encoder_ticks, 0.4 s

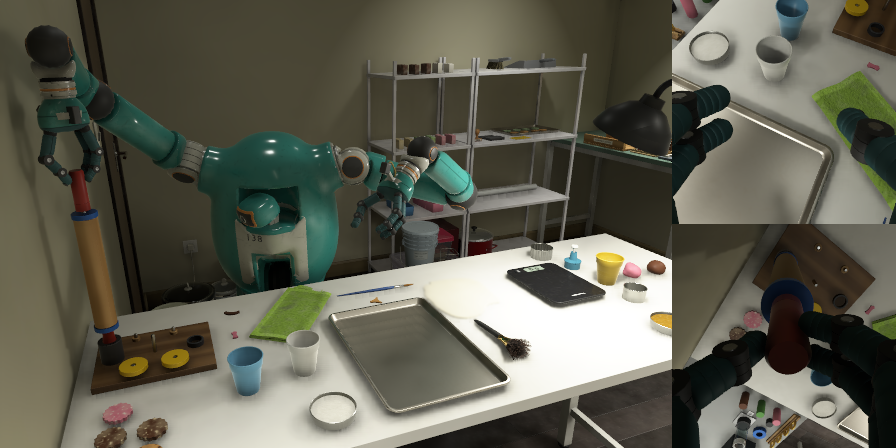R joints 139 63 -110 54 124 -110 -129, 510 -330 431, 0 0 -100, -81 58 0, 18, tips 0 -17 145, 12 17 146, -12 19 146. L joints 19 73 22 131 -81 71 -94, 402 250 265, 51 -60 -61, -77 -64 -1, 65, tips 0 42 145, 12 -40 146, -12 -40 146. Torso joints 474. Base. Camera 1489 131 652, -94 4 -33, 5 100 -3
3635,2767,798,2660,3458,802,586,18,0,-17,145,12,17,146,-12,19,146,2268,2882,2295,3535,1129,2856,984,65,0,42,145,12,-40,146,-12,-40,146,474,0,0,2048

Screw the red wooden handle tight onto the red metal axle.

3677,2762,704,2674,3510,835,1122,3,0,-6,141,12,8,143,-12,10,144,2269,2883,2293,3535,1130,2855,984,66,0,42,145,12,-41,147,-12,-41,147,474,0,0,2048
